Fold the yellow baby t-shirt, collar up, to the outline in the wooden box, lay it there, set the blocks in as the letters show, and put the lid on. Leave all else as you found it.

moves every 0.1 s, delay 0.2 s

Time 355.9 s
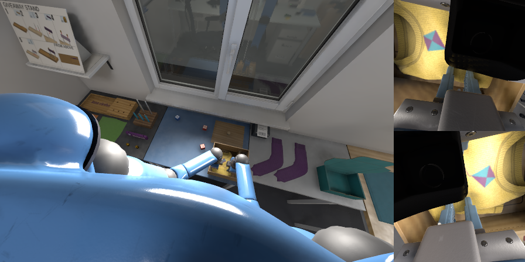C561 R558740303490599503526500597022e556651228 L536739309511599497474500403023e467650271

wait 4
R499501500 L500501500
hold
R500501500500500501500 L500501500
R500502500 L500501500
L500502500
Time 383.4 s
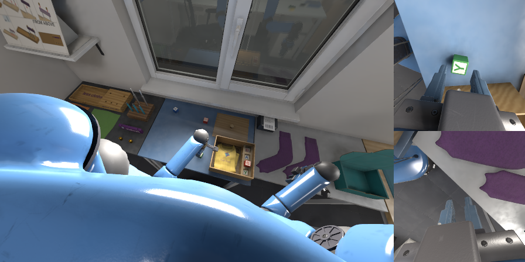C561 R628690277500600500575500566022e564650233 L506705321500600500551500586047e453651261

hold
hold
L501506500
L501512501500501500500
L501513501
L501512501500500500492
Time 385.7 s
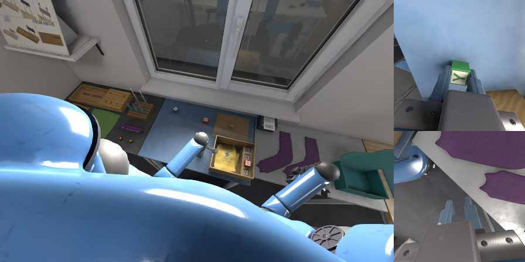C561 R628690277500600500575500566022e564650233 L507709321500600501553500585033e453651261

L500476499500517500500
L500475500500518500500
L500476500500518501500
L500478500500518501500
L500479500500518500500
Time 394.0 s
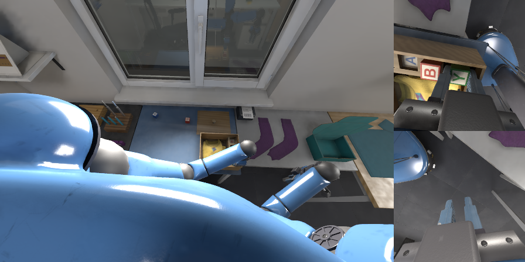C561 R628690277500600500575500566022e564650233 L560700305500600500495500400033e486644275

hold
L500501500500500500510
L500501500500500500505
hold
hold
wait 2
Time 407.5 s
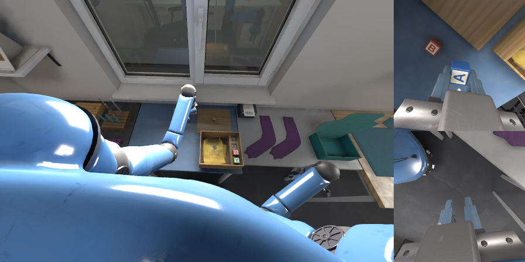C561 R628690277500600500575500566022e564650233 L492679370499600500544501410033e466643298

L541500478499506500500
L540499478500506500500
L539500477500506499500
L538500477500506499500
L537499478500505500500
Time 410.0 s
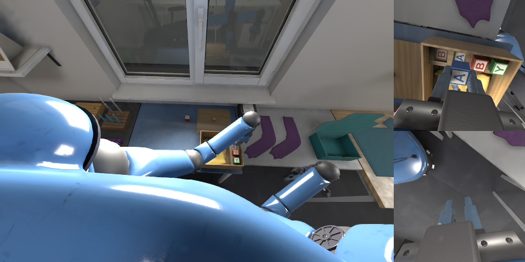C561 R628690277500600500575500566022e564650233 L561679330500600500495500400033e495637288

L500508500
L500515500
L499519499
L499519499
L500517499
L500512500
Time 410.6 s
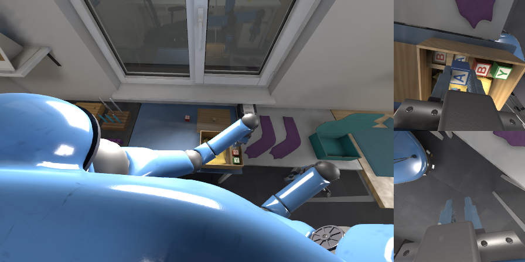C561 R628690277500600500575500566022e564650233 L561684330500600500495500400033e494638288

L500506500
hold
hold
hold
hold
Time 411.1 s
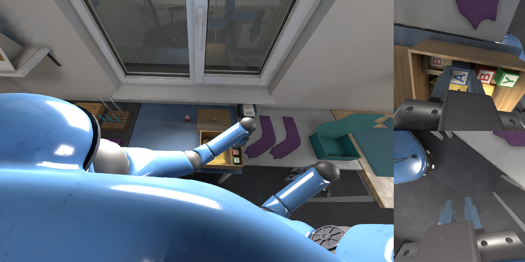C561 R628690277500600500575500566022e564650233 L561690330500600500495500400033e494638287

hold
L499501500
L499502500
L499503500
L500503500
L500504500
L500504500
L500504500
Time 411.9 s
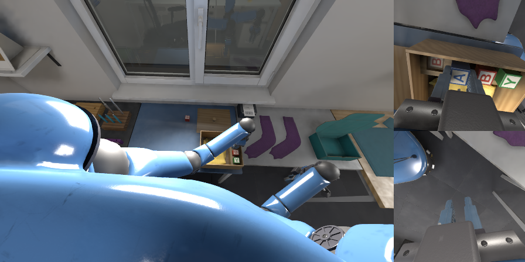C561 R628690277500600500575500566022e564650233 L561692330500600500495500400033e493638287

L500503500
L500503500
hold
L500501500
L500501500
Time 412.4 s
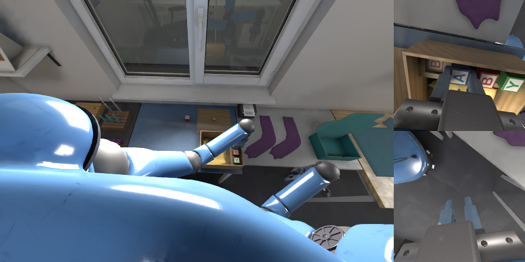C561 R628690277500600500575500566022e564650233 L561694330500600500495500400033e493638287

hold
hold
L500501500500500500510
L500501500500500500505
hold
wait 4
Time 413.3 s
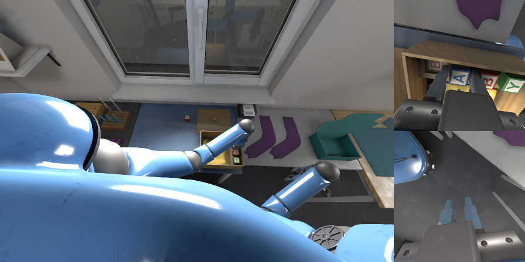C561 R628690277500600500575500566022e564650233 L561694330500600500495500400038e493638287

hold
L500495500
L500488500
L500481500
L499475499
L500478500
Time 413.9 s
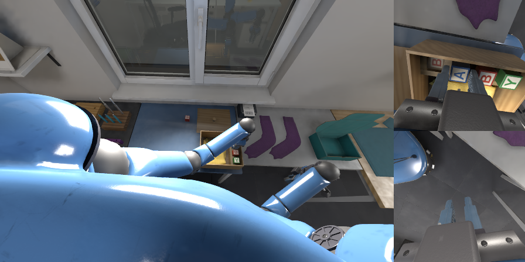C561 R628690277500600500575500566022e564650233 L561689330500600500495500400038e493638287

L500489500
hold
hold
hold
L498499501500494500503
L495498503500488500500
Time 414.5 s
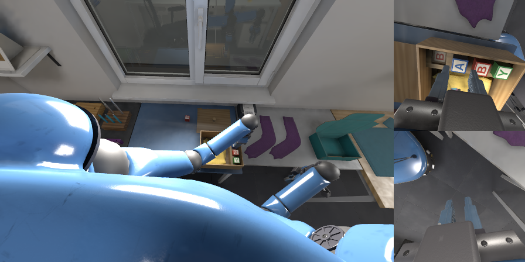C561 R628690277500600500575500566022e564650233 L561684330500600500495500400038e494638287

L491498506500486500500
L488499510500486500500
L484500513500486500500
L481500515500487500503
L477500517500487500500
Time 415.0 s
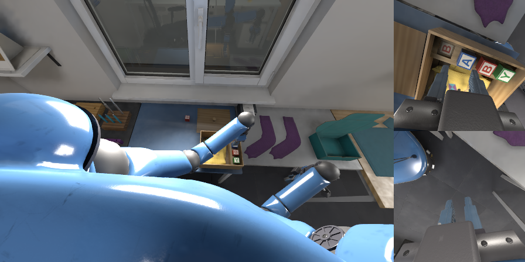C561 R628690277500600500575500566022e564650233 L555683334500600500520500402041e491639288

L474500519500486500500
L472500521500486500500
L471500523500487500500
L469500524500487501500
L467499525500487501503
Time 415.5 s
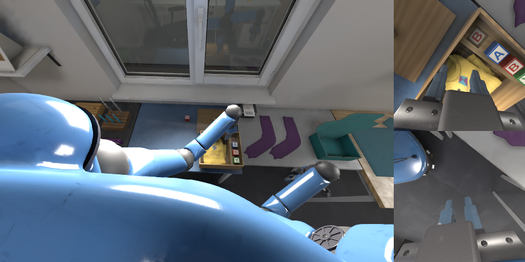C561 R628690277500600500575500566022e564650233 L543683344500600500542500409044e486641290

L466499526500486500500
L465500527500486500504
L464500527500487500500
L464500527500487500500
L465500527500486501500
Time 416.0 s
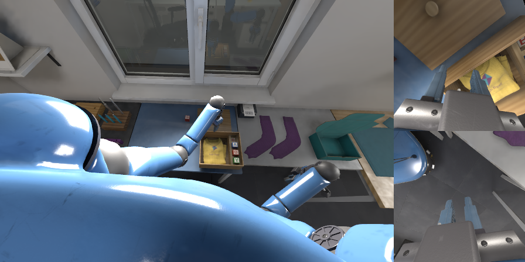C561 R628690277500600500575500566022e564650233 L524683358500600499564499423048e479641295

L466500527501486501500
L466499526501487500500
L467499525500487500500
L469500524500486501500
L471500523500486501500
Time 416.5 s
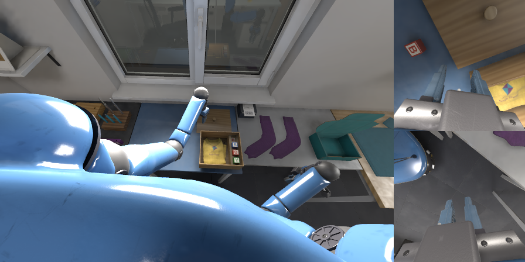C561 R628690277500600500575500566022e564650233 L503683374500600499583499444048e472640302

L473503520500487500500
L475506519501487500500
L478510516501486500500
L481513514500486500500
L485515512500487500500
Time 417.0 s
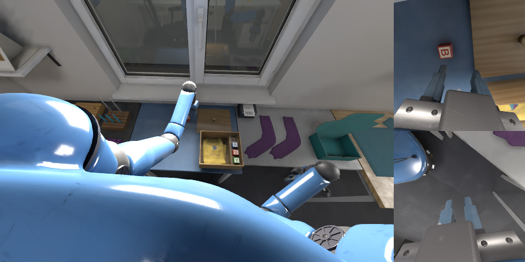C561 R628690277500600500575500566022e564650233 L490685384500600500594500465048e468637308

L489516509501487501500
L493517505500488501500
L497516502500490500500
L499514501
L500513500
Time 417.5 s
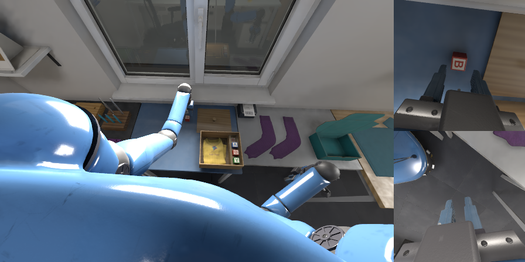C561 R628690277500600500575500566022e564650233 L483695389500600499600500491048e466635312

L500507500
hold
L500500500
hold
L500501500
L500506500
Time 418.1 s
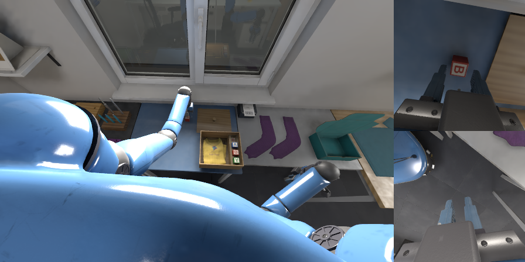C561 R628690277500600500575500566022e564650233 L483699389500600500600500492048e465635312

L499511500
L499513500
L500511500500500500492
L500507500
L500504500
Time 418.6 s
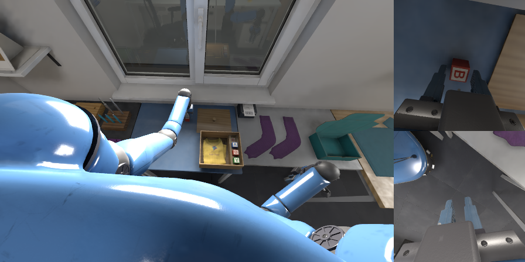C561 R628690277500600500575500566022e564650233 L483704390500600499600500492048e466635312

L500501500500500500497
hold
L500500499500500500492
hold
L500500499500500500492
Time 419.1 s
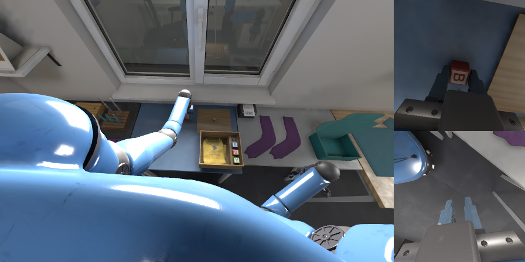C561 R628690277500600500575500566022e564650233 L483705390500600499600500492034e466635313

L500500500
L500500500500500500492
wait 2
L500495500501500500500
L500489500
L500485500500497500500
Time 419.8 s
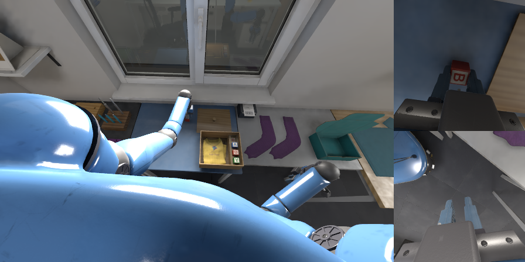C561 R628690277500600500575500566022e564650233 L483705389500600500600500492033e466635313

L500481500500494500500
L500479500500491500500
L500478500500488500500
L501477499500487500500
L503477497500488500500
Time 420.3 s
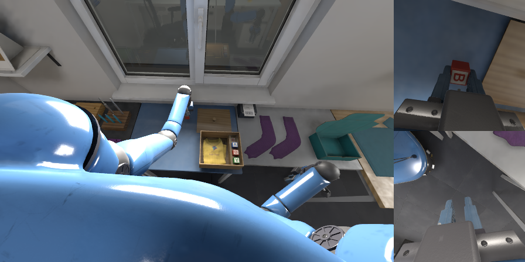C561 R628690277500600500575500566022e564650233 L483694390500600500600500505033e465636311

L508478495500488500500
L512479493500487500500
L515481490499487500500
L518484488499488499500
L522489487500488499500
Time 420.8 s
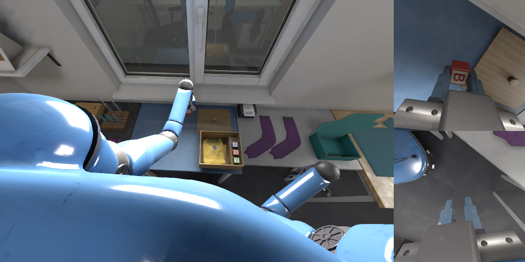C561 R628690277500600500575500566022e564650233 L488682386500600500596500529033e467636310

L525493486500487500500
L528497484500487500500
L529499482500488500500
L531500481500488500500
L533500480500488500500
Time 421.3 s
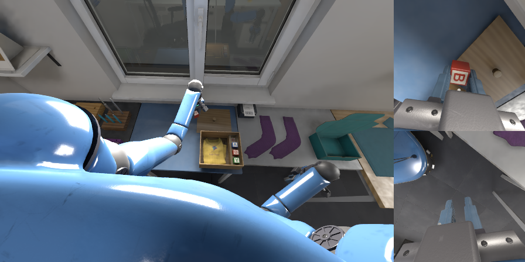C561 R628690277500600500575500566022e564650233 L501679379500600501587500549033e471638307

L534500480500487500500
L534499479500487499500
L535499479500488499500
L535500479500488500500
L535500479499487500500
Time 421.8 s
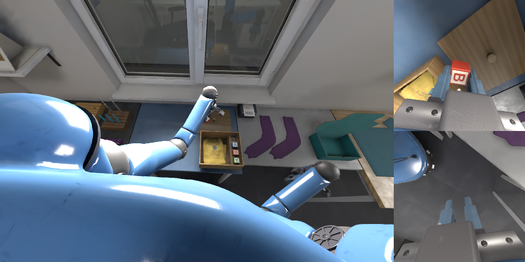C561 R628690277500600500575500566022e564650233 L519679368500600501573499568033e477639302

L535499479500487499500
L535499479500488499500
L533500479500488500500
L531500481500487500500
L530500482500487499500
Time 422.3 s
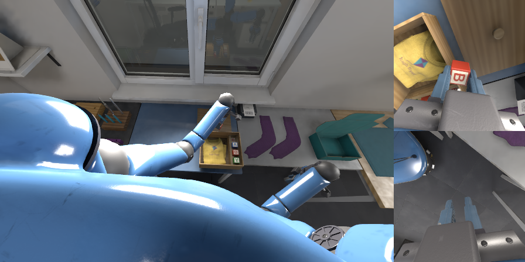C561 R628690277500600500575500566022e564650233 L540679355500600501553500585033e487637298

L528499483500488499500
L526499484500488500500
L523500486500487500500
L520500488500487499500
L517500490500488499500
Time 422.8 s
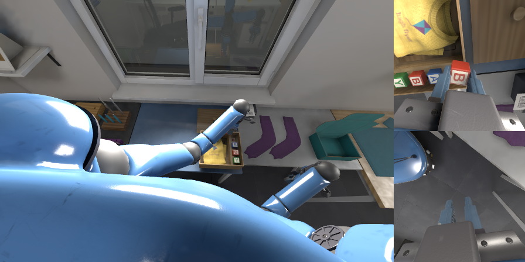C561 R628690277500600500575500566022e564650233 L554679347500600501533499594033e493635296

L514499492500488500500
L509499495500487500500
L505500496499488500500
L502500498500493500500
hold
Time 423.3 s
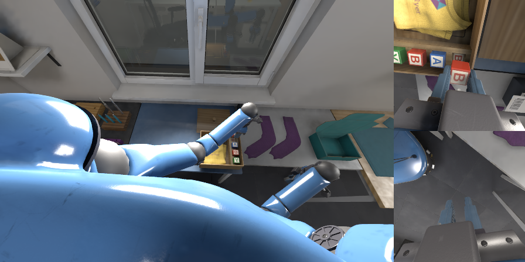C561 R628690277500600500575500566022e564650233 L562679343500600501509500600033e498633295

hold
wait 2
L500507500
L500515500
L499519499
L499519499
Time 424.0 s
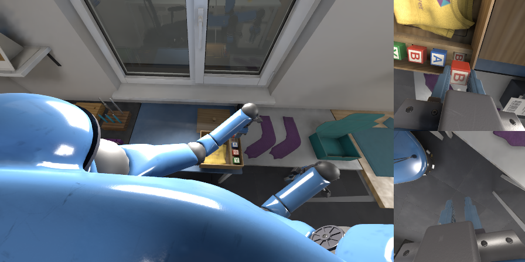C561 R628690277500600500575500566022e564650233 L562680342500600501505499600033e498633295

L500516499
L500512500
L500506500
hold
hold
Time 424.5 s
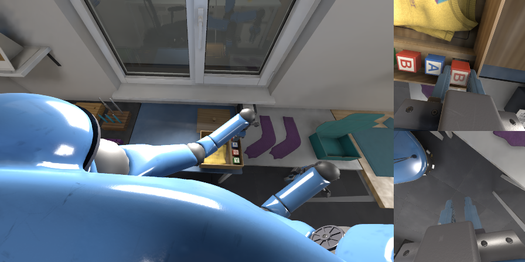C561 R628690277500600500575500566022e564650233 L562690342500600501505499600033e498633294

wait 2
L500500500
L500501500
L500502500
L500503500
L500504500
L500504500
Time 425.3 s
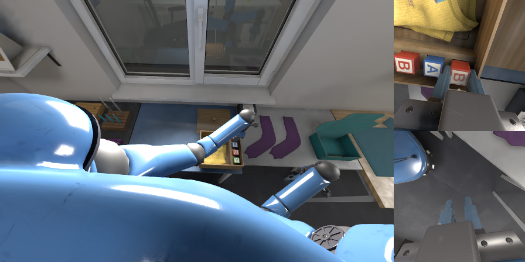C561 R628690277500600500575500566022e564650233 L562691342500600501505499600033e498633294

L500504500
L500503500
L500502500
L500502500
L500502500
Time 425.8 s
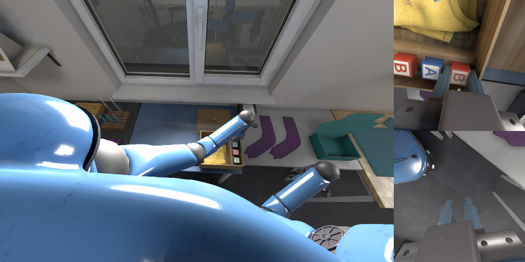C561 R628690277500600500575500566022e564650233 L562693342500600501505499600033e498633294

hold
hold
L500502500
hold
L500500500
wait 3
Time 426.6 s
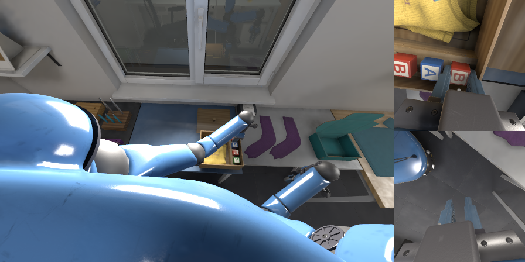C561 R628690277500600500575500566022e564650233 L562693342500600501505499600033e498633294

hold
hold
L500500500500500500510
L500500500500500500505
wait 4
L500498500
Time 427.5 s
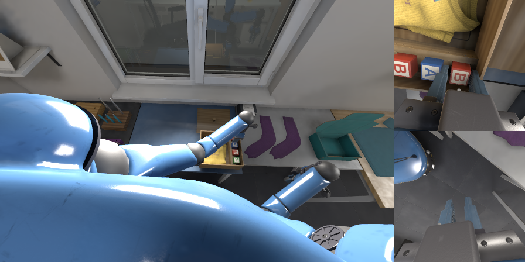C561 R628690277500600500575500566022e564650233 L562694342500600501505499600038e498633294

L500492499
L500485499
L499478500
L499474500
L500482500
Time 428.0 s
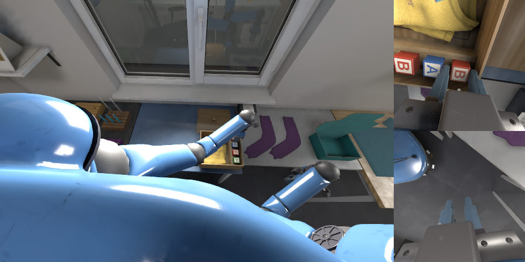C561 R628690277500600500575500566022e564650233 L562690342500600501505499600038e498633294

hold
hold
hold
L494500509
L488500518499500500504
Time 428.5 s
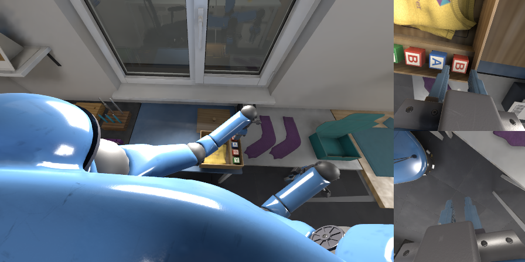C561 R628690277500600500575500566022e564650233 L562683342500600501505499600038e498633294

L484500525
L482501529500500500508
L480501532
L478501534500500500500
L476502537
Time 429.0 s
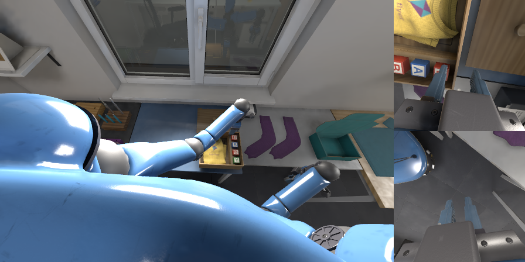C561 R628690277500600500575500566022e564650233 L553684356500600500505500600046e495631301

L475503539
L476505538
L477507536
L479509532
L483510527
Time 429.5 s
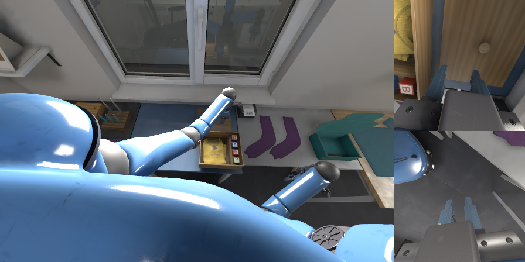C561 R628690277500600500575500566022e564650233 L540686376500600499505501600046e492626313

L487513520
L490514514
L494509508
hold
L500500500
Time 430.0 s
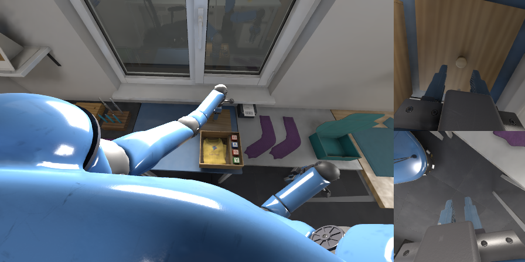C561 R628690277500600500575500566022e564650233 L533693387500600500505500600046e491619320

hold
R500500500 L500501499
R500505500e500505500 L500505500e500505500
R500512500e500513500 L500512500e500512500
R500517500e500518500 L500517500e500518500
R500515500e500516500 L500515500e499517500
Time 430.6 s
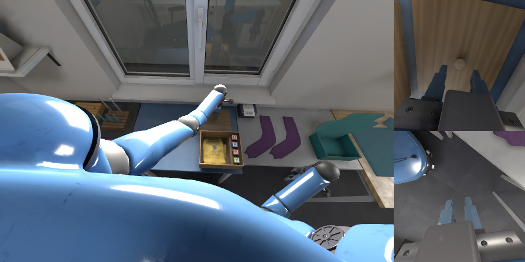C561 R628690277500600500575500566022e564650233 L533693387500600500505500600046e491619320

R500508500e500509500 L500508500e499510500
hold
hold
hold
hold
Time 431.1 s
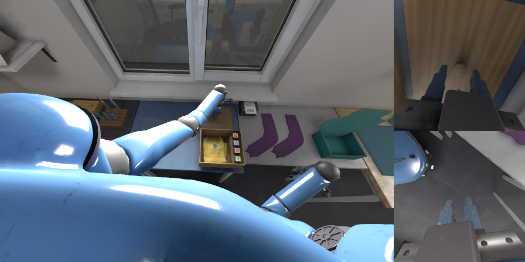C561 R628690277500600500575500566022e564650233 L533693387500600500505500600046e491620320

L501507501
L501514501
L501515501
L501512501500500499487
L500508500
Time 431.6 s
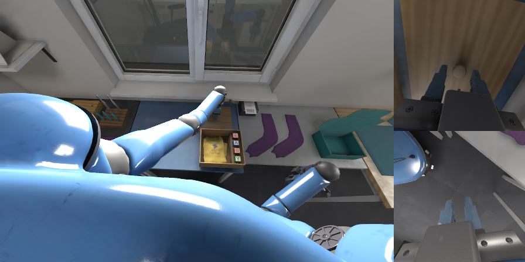C561 R628690277500600500575500566022e564650233 L534697387500600500505500600046e492617322

hold
L500501500
L500501499500500500460
L500500500500500500467
hold
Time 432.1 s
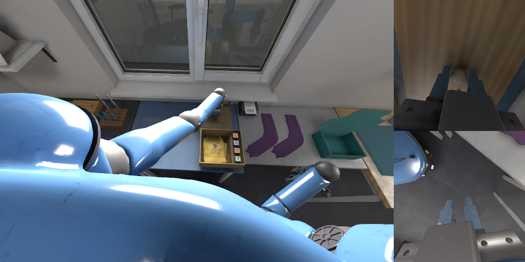C561 R628690277500600500575500566022e564650233 L534700387501600500505500600033e493615323

hold
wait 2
R500498500 L500498500
R500493500e500493500 L500492500e500493500
R500485500e500485500 L500484500e501484500
R500478499e500480500 L500477499e500480499
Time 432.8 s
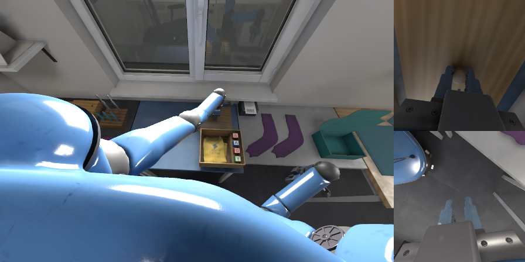C561 R628690277500600500575500566022e564650233 L534700387501600500505500600027e493615323

R499474499e501479500 L499473499e499483497
R499475499e501479501 L499473499e499483498
R500477500e501479500 L500476500e500480499
R500480500e500479500 L500479500e501478500
R500480500e500479500 L500479500e501478500
